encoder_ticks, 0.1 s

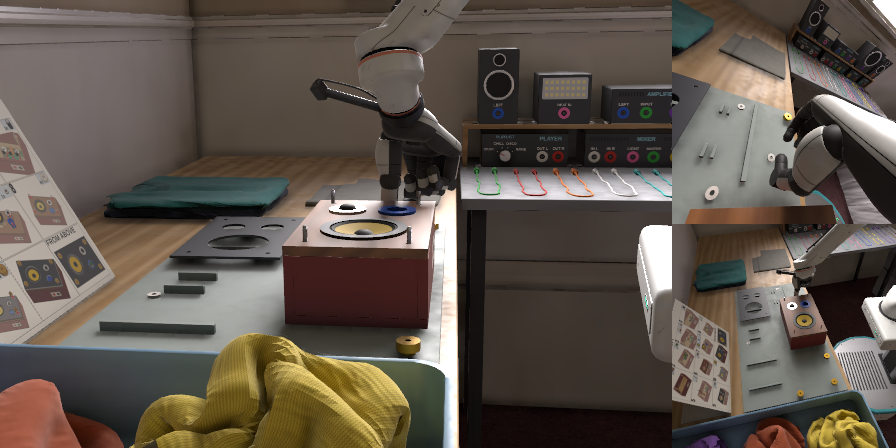R joints 10 21 118 -70 60 114, 532 -231 63, 8 -5 -100, -19 -98 4, 15, tips 24 40 154, 25 91 156, 9 62 105, -14 57 93, -30 56 84. Torso joints 450. Base. Camera 257 999 347, 29 -93 -23, -96 -29 -2
2166,2282,3389,1253,2733,3348,15,24,40,154,25,91,156,9,62,105,-14,57,93,-30,56,84,450,0,0,2048

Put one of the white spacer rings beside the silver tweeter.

2167,2310,3386,1242,2714,3380,13,25,42,154,25,92,157,9,61,106,-14,57,93,-30,56,84,450,0,0,2048
